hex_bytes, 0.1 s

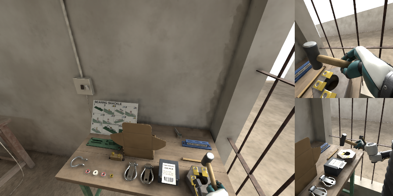R 330 664 325, 26 58 78, 96 -23 -15, 0, tips 11 39 123, 24 55 125, 5 49 123, -12 49 122, -26 51 109. Base. Camera 789, 0 47 88, 100 0 0

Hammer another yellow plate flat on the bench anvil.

92684975E7D28E081EFFF800800800800800800800800800800800800800800800800800800
